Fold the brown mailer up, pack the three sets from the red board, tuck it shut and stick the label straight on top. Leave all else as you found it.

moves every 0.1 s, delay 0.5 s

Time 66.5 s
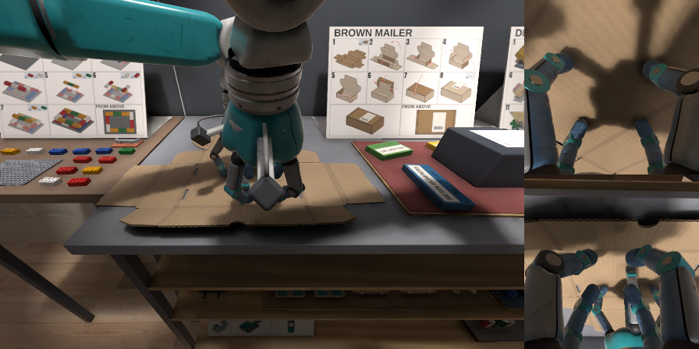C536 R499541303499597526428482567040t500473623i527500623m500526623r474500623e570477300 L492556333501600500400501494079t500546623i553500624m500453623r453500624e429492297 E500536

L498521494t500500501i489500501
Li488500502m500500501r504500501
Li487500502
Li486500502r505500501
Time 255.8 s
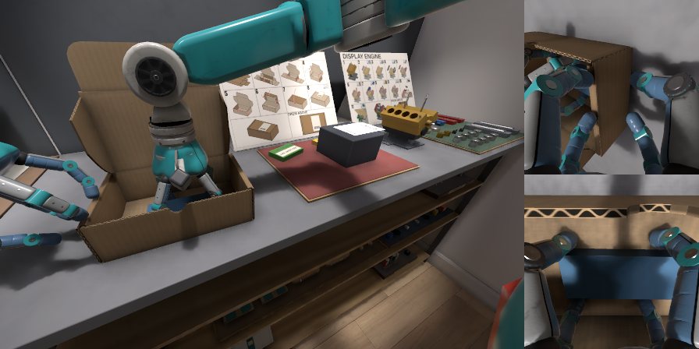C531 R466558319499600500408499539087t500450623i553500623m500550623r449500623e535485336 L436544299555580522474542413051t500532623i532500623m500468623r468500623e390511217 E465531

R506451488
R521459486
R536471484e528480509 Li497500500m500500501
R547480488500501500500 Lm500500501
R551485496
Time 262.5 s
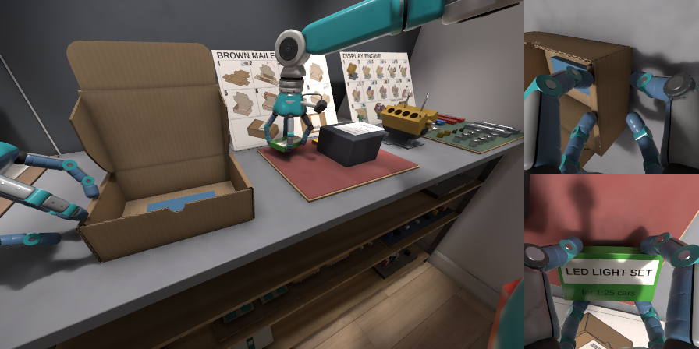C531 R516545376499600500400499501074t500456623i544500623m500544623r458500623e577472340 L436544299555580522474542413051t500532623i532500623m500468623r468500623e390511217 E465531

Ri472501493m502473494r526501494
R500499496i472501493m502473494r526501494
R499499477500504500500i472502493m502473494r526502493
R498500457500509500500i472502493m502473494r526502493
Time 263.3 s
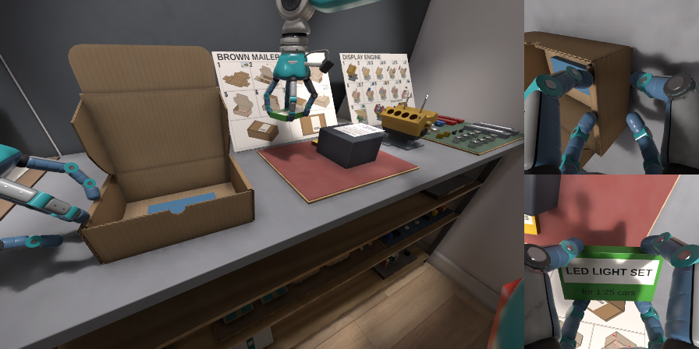C531 R515530372500600500400500504073t500457623i544500623m500544623r459500623e580466339 L436545299555580522474542413051t500532623i532500623m500468623r468500623e390511217 E465531

R497500445499511500500i472502493m503473494r526502493e499494499 Lm500500501
R494500446499511500500i472502493m503473494r526502493e493499502 Lm500500501e500502500
R485500450499510500500i472503493m503473494r526503493
R474501455500509500500i472503493m503473494r526503493
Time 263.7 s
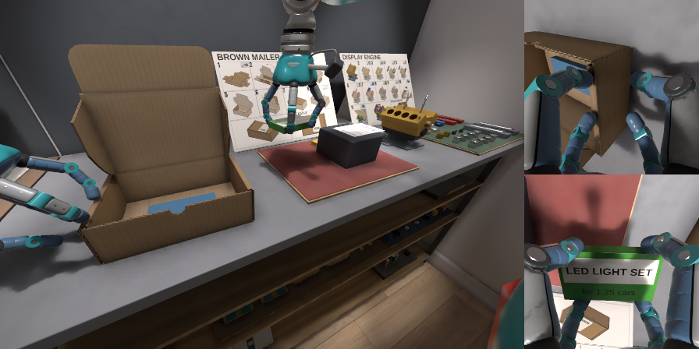C531 R514530349500600501402500520073t500457623i544500623m500544623r459500623e585464337 L436545299555580522474542413051t500532623i532500623m500468623r468500623e390511217 E465531

R462502465500506500500i472503493m504473494r526503493
R454501476499503500500i472503493m504473494r526503493
R449500482i472503493m504473494r526503493
R448501486i472503493m504473494r526503493
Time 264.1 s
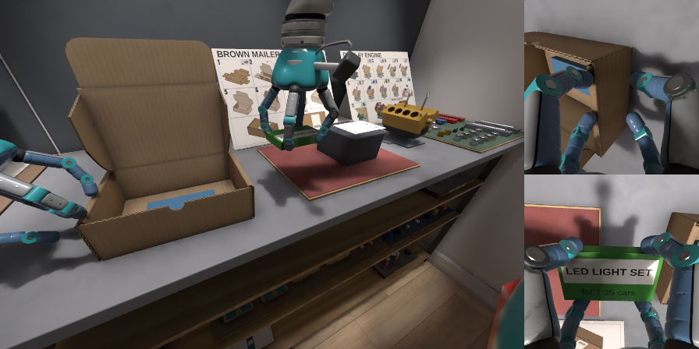C531 R511530327500600501406500535074t500456623i544500623m500544623r458500623e582463338 L436544299555580522473542413051t500532623i532500623m500468623r468500623e389511217 E465531

R447502490i472503493m504473494r526503494e446506495
R448504495i472503493m504473494r526503494e448504491
R451508506i472503493m504473494r526503494
R458515516i472503493m504473493r526503493
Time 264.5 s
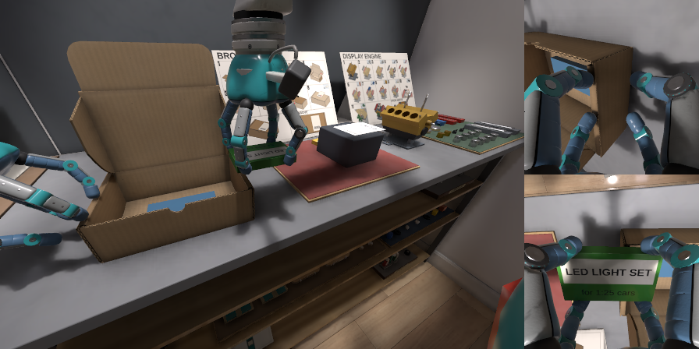C531 R493531315500600500408500540075t500455623i544500623m500544623r458500623e560468342 L436544299555580522473542413051t500532623i532500623m500468623r468500623e389511217 E465531

R473525516i472503493m504473493r526503493
R489535508i472503492m504473493r526503493
R498538503i472503493m504473494r526503494
R500534501i472503493m504473494r526503494
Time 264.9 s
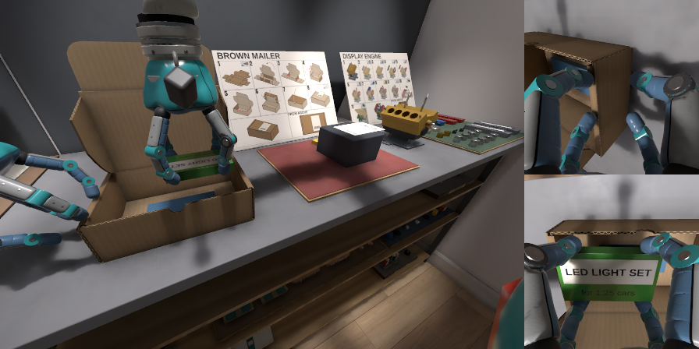C531 R471533313501600500408501540075t500455623i544500623m500544623r457500623e538470339 L436544300555580522474542413051t500532623i532500623m500468623r468500623e390511218 E465531

R501525500i472503493m504473493r526503493
R501515500i472503493m504473493r526503493
R501506500i472503493m504473493r526503493
Ri472503493m504473493r526503493
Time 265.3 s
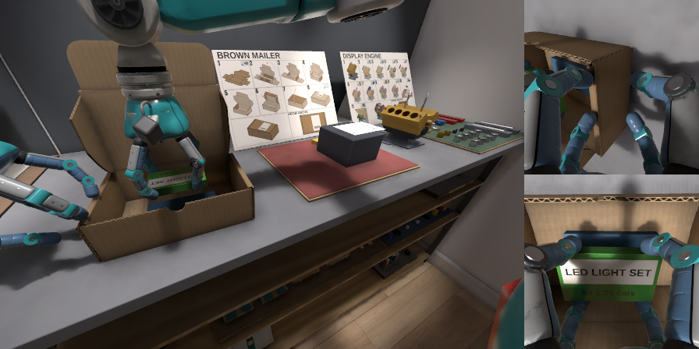C531 R463547317500600499408500540075t500455623i543500623m500544623r457500623e532479336 L436544299555580522473542413051t500532623i532500623m500468623r468500623e389511218 E465531

R501500500i472503493m504473494r526503494
Ri472503493m504473494r526503494
Rt500513498i479502496m503479496r520502496 Lm500501499
Rt500504499i493501499m501493499r507501499
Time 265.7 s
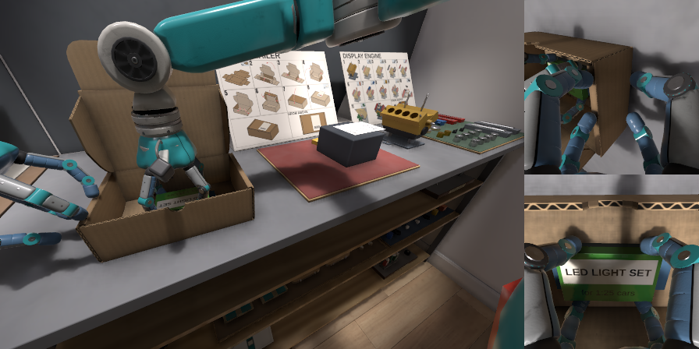C531 R463554317500600500408500540075t500455623i543500623m500544623r457500623e532483335 L436544299555580522473542413051t500532623i532500623m500468623r468500623e389511218 E465531

Rt500499500i501500500m500501500r499500500
Rt500498500i502500500m500502500r498500500 Lm500499500
Rt500497500i503500500m500503500r497500500 Lm500499501
Rt500496500i503500500m500504500r496500500
Rt500492500i509500500m500508500r491500500
R500499499501500500500
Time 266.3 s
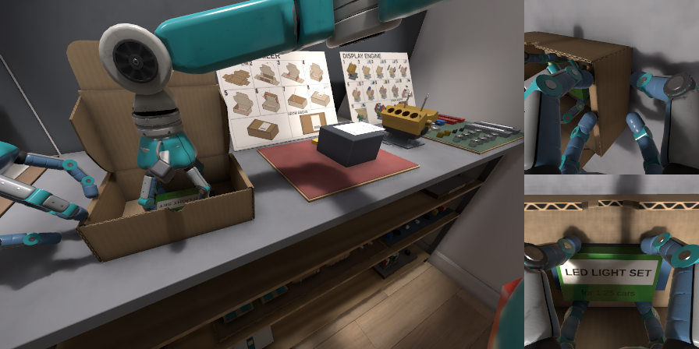C531 R463554317500600500408500540078t500454623i545500623m500545623r456500623e532483335 L436544299555580522474542413050t500532623i532500623m500469622r468500623e389511218 E465531

Rt500497500i505500500m500504500r495500500
Rt500501500i501500500m500501500
hold
hold
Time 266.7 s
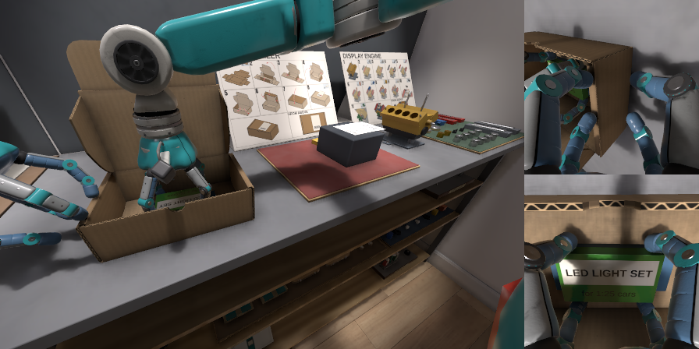C531 R463555317500600500408500540088t500448623i550500623m500550623r451500623e532484335 L436544299555580522474542413051t500532623i532500623m500468623r468500623e389511218 E465531

hold
R501477498
R503456496t500505500i495500500m500495500r504500500e504473505 Li496500500
R514452492t500513500i487500500m500487500r512500500
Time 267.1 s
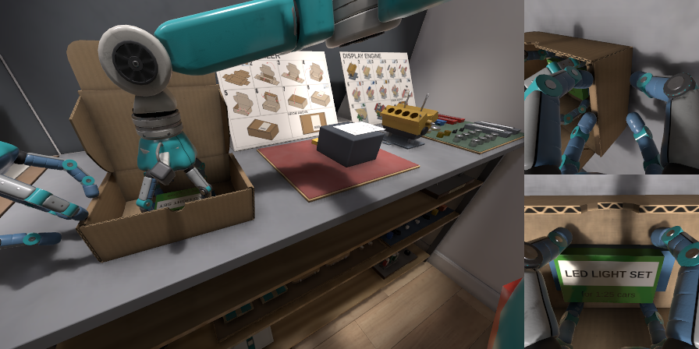C531 R463555317500600500408500540095t500446623i554500623m500554623r446500623e532484335 L436544299555580522474542413051t500532623i532500623m500468623r468500623e389511218 E465531

R527460487i487500500m500487500r512500500
R538470485i488500500m500487500r512500500
R544477487t500503500i488500500m500488500r512500500
R549485495t500508500i488500500m500488500r512500500
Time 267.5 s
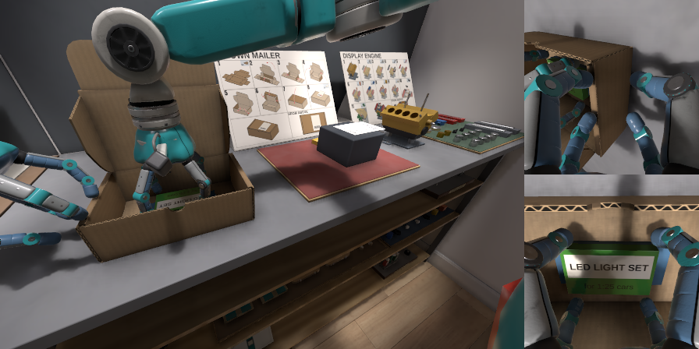C531 R464546317500600501408499540092t500447623i553500623m500553623r447500623e533478336 L436544299555580522474542413051t500532623i532500623m500468623r468500623e390511217 E465532

R551490504t500511500i488500500m500488500r512500500
R551493511t500511500i488500500m500488500r512500500
R550494515t500511500i488500500m500488500r512500500
R549495520t500511500i488500500m500488500r512500500
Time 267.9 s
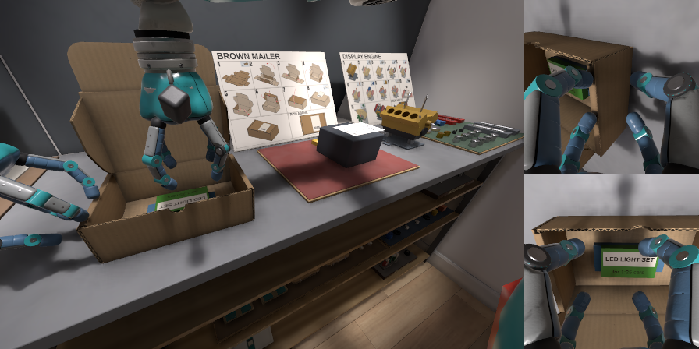C531 R478533311499600501408499540065t500459623i538500623m500538623r461500623e545470340 L436545299555580522474542413051t500532623i532500623m500468623r468500623e390511217 E465531

R547497525499499499500t500511500i495500500m500495500r506500500e554488489
R542497531i494500500m500495500r506500500e550487486
R537498536t500505500m500497500e542490485
R531499542500499500500t500502499i495500498m500495498r505500498e532493486
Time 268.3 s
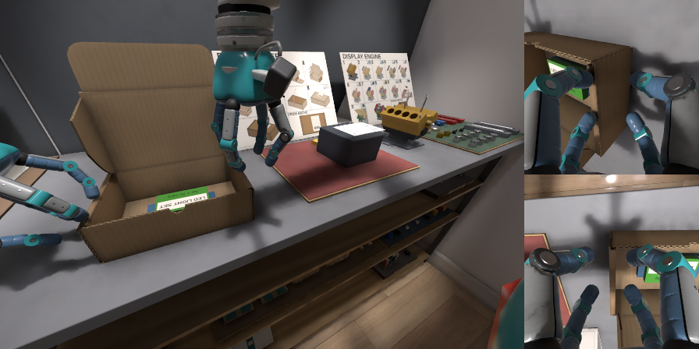C531 R500529315499600501408499540038t500472623i524500623m500524623r475500623e568466341 L436545299555580522474542413051t500532623i532500623m500468623r468500623e390511217 E465531

R527500546t500509496i486500493m500486493r514500493e524494488
R524500547500499500500t500502499i495500498m500496498r505500498
R523500548t500506498i491500496m500492496r509500496
R523500547501498500500t500508496i488500493m500488493r512500493
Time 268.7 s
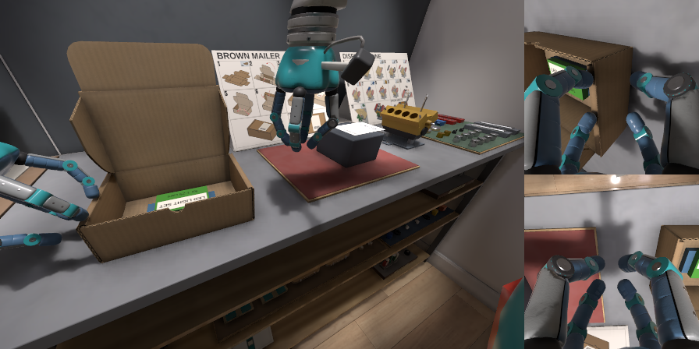C531 R518529328500600500408500539020t500483623i517500624m500517623r483500624e589462336 L436545299555580522474542413051t500532623i532500623m500468623r468500623e390511217 E465532

R524500547t500497502i507500503m500506503r493500503
R524500547
R523500547500499499500t500495503r492500504
R523500547
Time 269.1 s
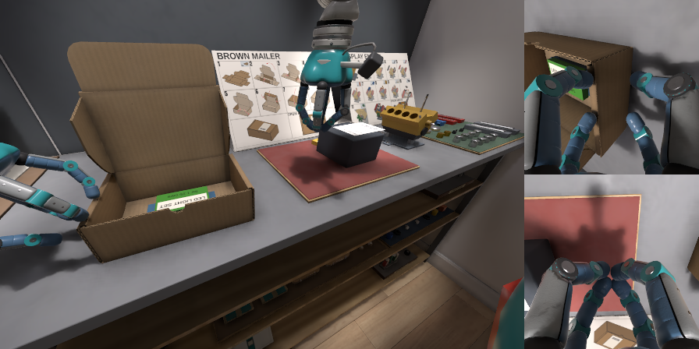C531 R529529348499600500407500538007t500488621i508500620m500509620r492500620e598460331 L436545299555580522474542413051t500532623i532500623m500468623r468500623e390511217 E465531

R522500547500498500500
R523499547
R523500547501499500500e484506508 Li496500501
R523500547501499500500
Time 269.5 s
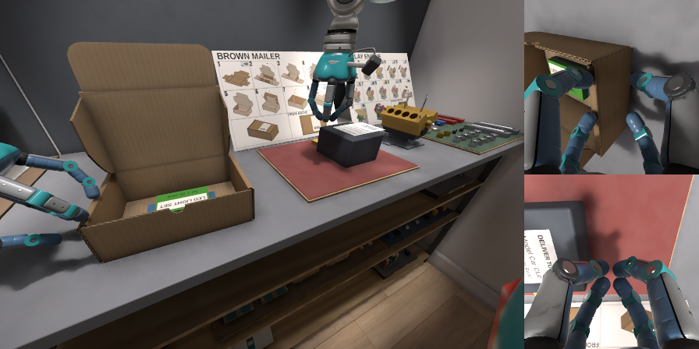C531 R539530369500600500407500536014t500486623i513500622m500513622r486500622e599461331 L436545299555580522474542413051t500532623i532500623m500468623r468500623e389511217 E465531

R521499544
R514500527
R505499510 Li496500500
hold
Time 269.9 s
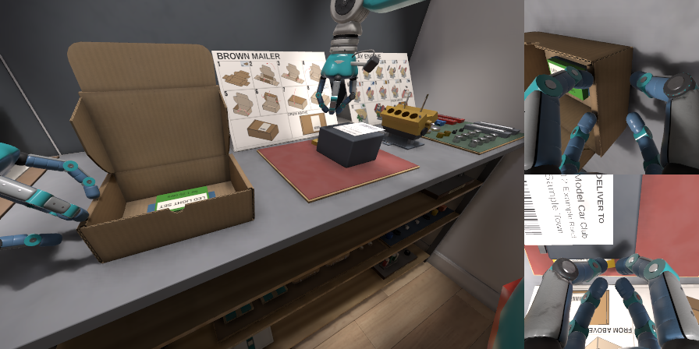C531 R548530390500600499406500534016t500485623i515500623m500514623r485500623e594464334 L436544299555580522474542413051t500532623i532500623m500468623r468500623e389511217 E465531

hold
hold
hold
R501499499
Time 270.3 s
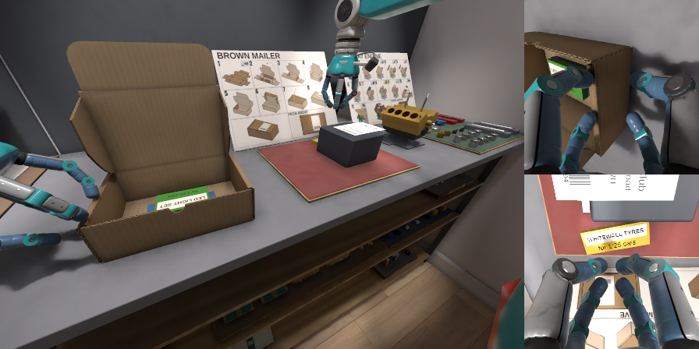C531 R554530402500600500406500533016t500485623i515500623m500514623r485500623e586467337 L436544299555580522474542413051t500532623i532500624m500468623r468500623e390511217 E465531

hold
hold
hold
R501511502 Li496500499
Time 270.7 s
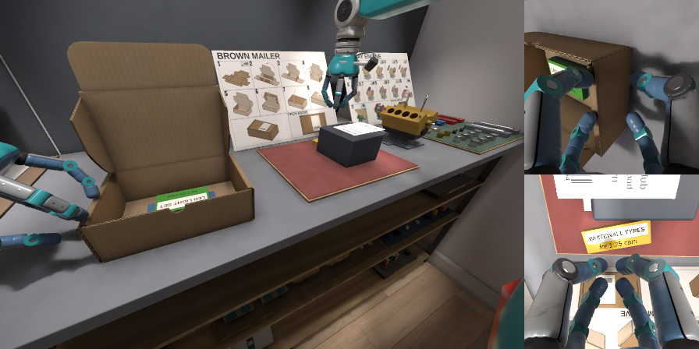C531 R554530402500600500406500534016t500485623i515500623m500514623r485500623e586467337 L436544299555580522474542413051t500532623i532500623m500468623r468500623e390511218 E465531

R502523504
R501529503
R500528501
R501528500
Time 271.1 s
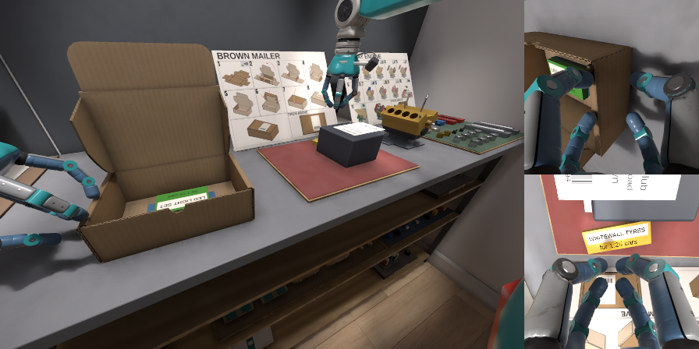C531 R554530402500600500406500534016t500485623i515500623m500514623r485500623e586467337 L436544299555580522474542413051t500532623i532500623m500468623r468500623e390511218 E465531

R501528500
R500522500 Li496500500
R500515500
R500510500
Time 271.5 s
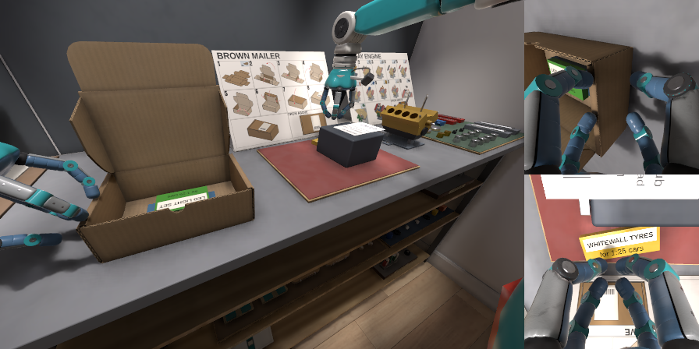C531 R554541403500600500406500534016t500485623i515500623m500514623r485500623e584473338 L436544299555580522473542413051t500532623i532500623m500468623r468500623e390511217 E465531

R500508500
R500504500
hold
hold
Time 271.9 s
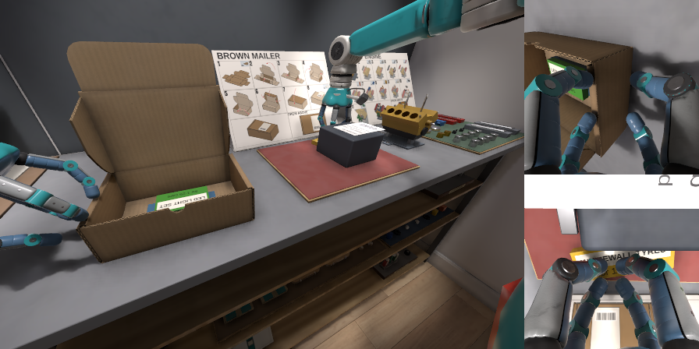C531 R555552403500600500406500534016t500485623i515500623m500514623r485500623e582479338 L436544299555580523473542413051t500532623i532500623m500468623r468500623e390511217 E465531

R500501499 Li496500501
R500503500500499500500 Lm500501500
hold
R500503499
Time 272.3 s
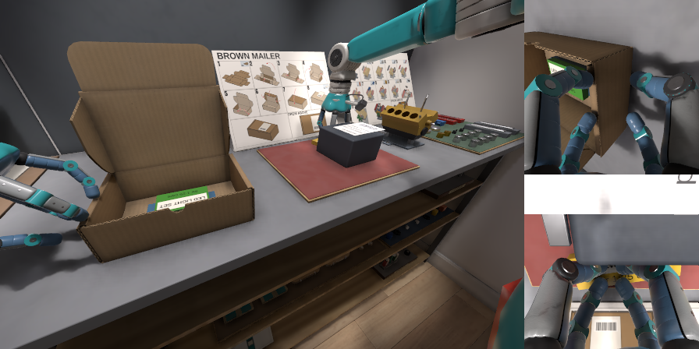C531 R554554403500600500406500534016t500485623i515500623m500514623r485500623e581480338 L436544299555580523474542413051t500532623i532500623m500468623r468500623e389511217 E465531

hold
Lm500499500
R499503499
R495502498i500500501 Li497500500
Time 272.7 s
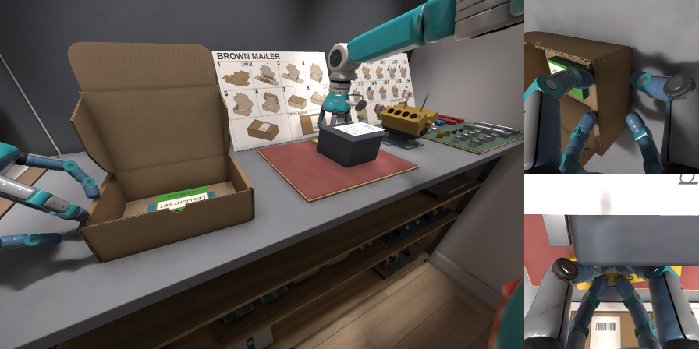C531 R555554403500600500406500533015t500486623i515500623m500514623r486500623e581481339 L436544300555580523474542413051t500532623i532500623m500468623r468500623e390511218 E465531

R490502495
R481502492t500499501
R475502490r499500501 Li497500500
R472502489500500500500i502500501
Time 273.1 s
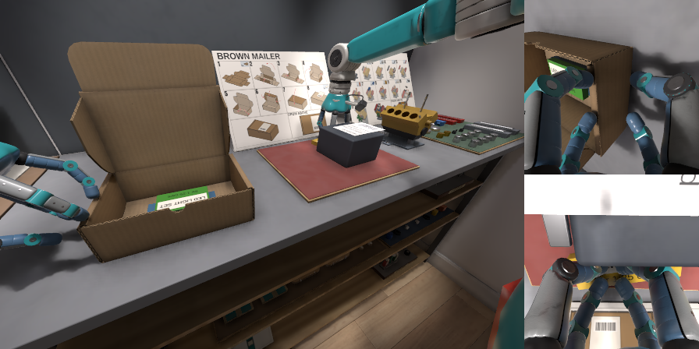C531 R555554403500600500406500533015t500486623i515500623m500514623r486500623e581480339 L436544300555580522474542413051t500532623i532500623m500468623r468500623e390511218 E465531

R471502488t500499500i502500501r499500500
R471502488
R471502488i502500501
R472502488
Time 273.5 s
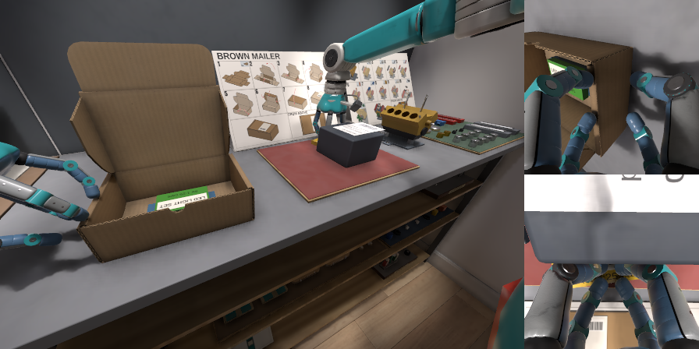C531 R549554401500600500406500533015t500485623i513500623m500514623r485500623e581480339 L436544300555580522474542413051t500532623i532500623m500468623r468500623e389511218 E465531

R472501488i501500500r501500500
R475500487i500500499
R477499486t500501500 Lm500501500
R480501485
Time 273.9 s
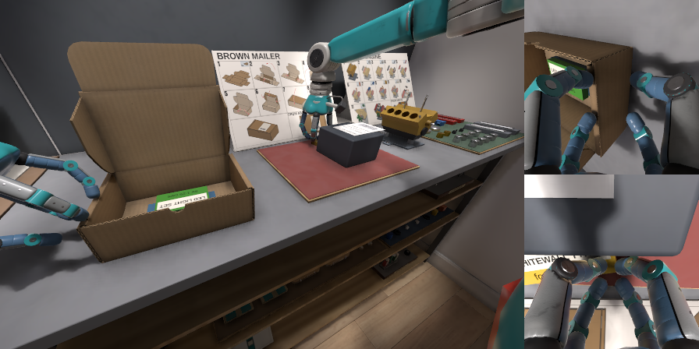C531 R538554397500600501406500533016t500485623i514500623m500514623r485500623e578480339 L436544300555580522474542413051t500532623i532500623m500467623r468500623e390511218 E465531

R482502485
R485501487
R489501489
R494500494
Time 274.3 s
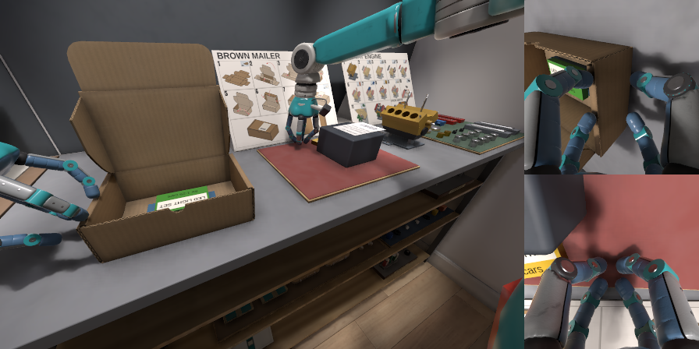C531 R527555391500600500406500533017t500484623i515500623m500514623r485500623e575480340 L436544299555580522473542413051t500532623i532500623m500467623r468500623e390511217 E465531

hold
hold
hold
R503483504
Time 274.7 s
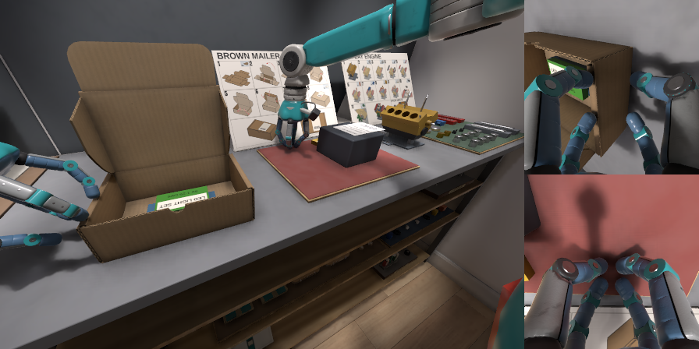C531 R519556385500600501406500533016t500485623i515500623m500514623r485500623e573481340 L436544299555580522473542413051t500532623i532500623m500468623r468500623e390511217 E465531

R507469509
R518469515 Li496500500
R530480520501500501500
R539487523502500501500
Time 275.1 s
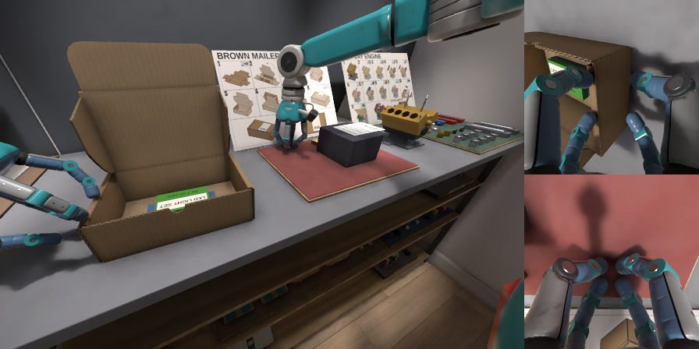C531 R518556384500600500406500533016t500485623i515500623m500514623r485500623e573481340 L436544299555580522473542413051t500532623i532500623m500468623r468500623e390511217 E465531

R542493522503500501500
R544496521503500501500e518496496 Lm500502499
R545497520503500501500e517495495
R545497518503500501500
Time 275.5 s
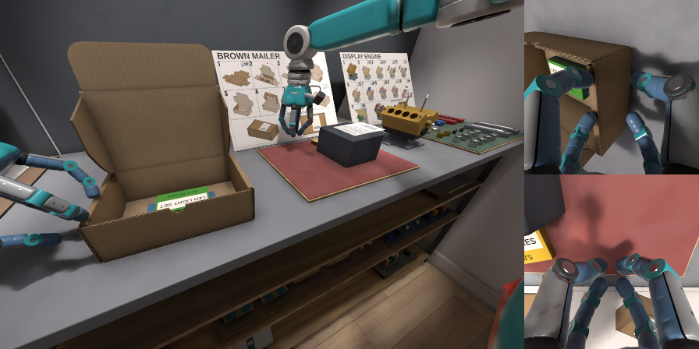C531 R526545391499600501406499533016t500485623i515500623m500514623r485500623e577476340 L436544299555580522473542413051t500532623i532500623m500468623r468500623e390511218 E465531

R546498517502500501500 Lm500501500
R545499517502500502500 Lm500500501
R544501517503500501500 Lm500499501
R537507514503500501500
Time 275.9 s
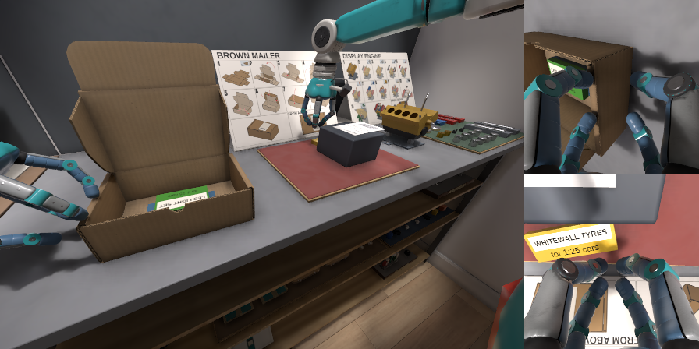C531 R544543400498600505406496533016t500485623i515500623m500514623r485500623e584474338 L436544299555580522474542413050t500532623i532500623m500469623r468500623e390511217 E465532

R527511510503500501500
R515509505 Lm500498500
Lm500498501
hold
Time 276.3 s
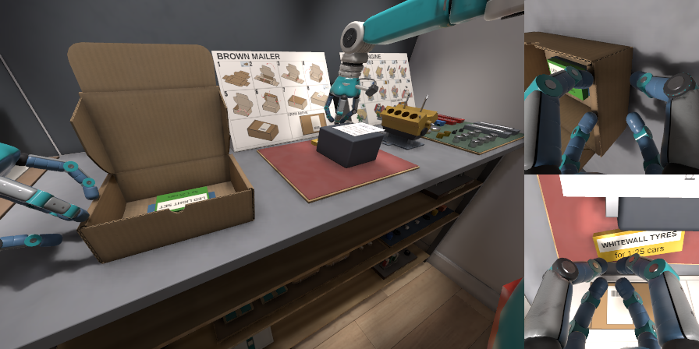C531 R563543408496600508406493533016t500485623i515500623m500514623r485500623e589476336 L436545299555580522473542413050t500532623i532500623m500469623r468500623e390511217 E465531

hold
R501510500
R502521500
R501522499
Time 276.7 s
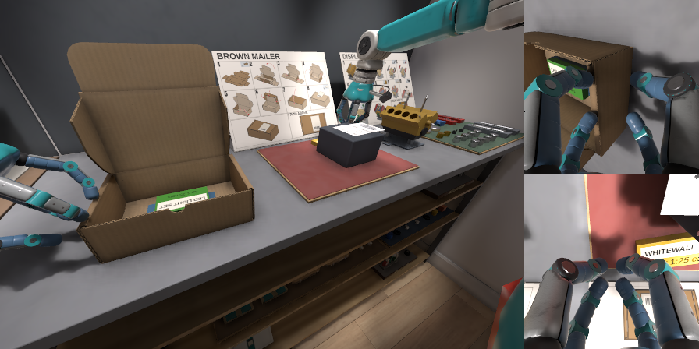C531 R571547411494599511406491532016t500485623i515500623m500514623r485500623e590478336 L436545299555580522474542413051t500532623i532500623m500468623r468500623e390511217 E465531

R499517499
R495509498499500499500
R491503496498500499500 Lm500500499
R490500495497500499500
